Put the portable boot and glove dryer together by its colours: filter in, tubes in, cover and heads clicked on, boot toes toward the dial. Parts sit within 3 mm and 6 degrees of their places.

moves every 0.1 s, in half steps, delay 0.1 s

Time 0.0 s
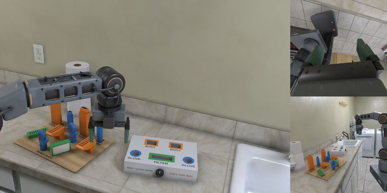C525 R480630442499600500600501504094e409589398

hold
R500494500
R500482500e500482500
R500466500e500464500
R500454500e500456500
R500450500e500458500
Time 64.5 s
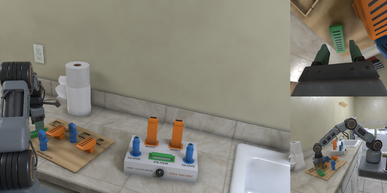C525 R383690550500600500555500416057e399596480

R500508500
R502504500
R502502500
hold
hold
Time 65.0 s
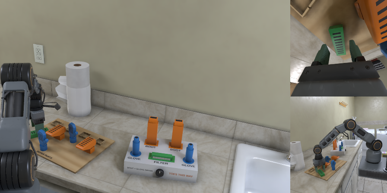C525 R383692550500600500555500417057e399596481

hold
R500514498
R500528498
R500532498
R500528500500502500500
R500518500
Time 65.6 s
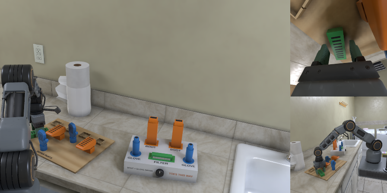C525 R383699550500600500555500416057e398599483

hold
hold
R500498500500500500464
hold
hold
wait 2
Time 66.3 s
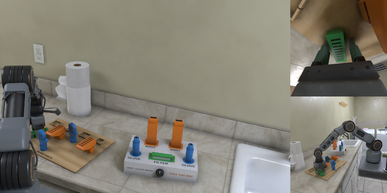C525 R383699550500600500554500416055e398600483

hold
hold
hold
hold
hold
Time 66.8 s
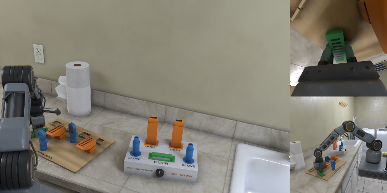C525 R383699550500600500554500416033e398600483

R502480500
R504454499
R511428494
R522412490500504500500
R546408485500508500500
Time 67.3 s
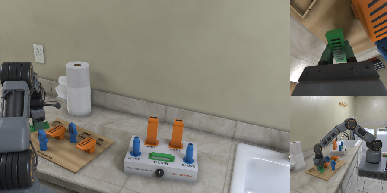C525 R385685549500600500553500416033e400592477

R568416478498510500500
R588434471498512500500
R602454464500514500500
R611470460500516500500
R617480459498516500500
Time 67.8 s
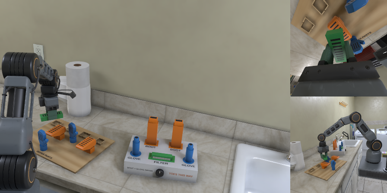C525 R409669541499600500543501410033e411581465

R619486460498516500500
R619486460500516498500
R617484459500516498500
R617484459498518500500
R619486460498518500500
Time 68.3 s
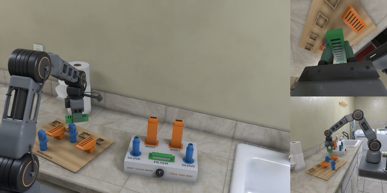C525 R441664529499600500528500404033e421577456

R619486460500516498500
R619484460500516498500
R619484460500516498500
R619486460498516500500
R619484460498516500500
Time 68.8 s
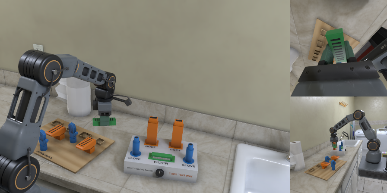C525 R473660518499600500513500401033e431577452

R619484460500518498500
R619484460500518498500
R619486460498516500500
R618488462498516500500
R615498461500516498500
